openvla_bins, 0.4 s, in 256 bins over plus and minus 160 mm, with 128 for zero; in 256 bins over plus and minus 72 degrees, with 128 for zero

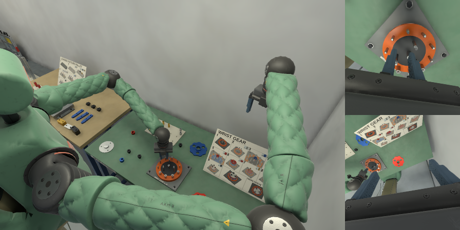R 361 5 802, 3 74 67, 69 47 -55, 110. L -52 267 1266, 2 74 67, 100 -3 -1, 26. Base. Camera 1159, -3 -74 -67

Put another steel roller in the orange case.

128 128 128 128 128 128 255 156 82 181 128 128 128 60 128 128 128
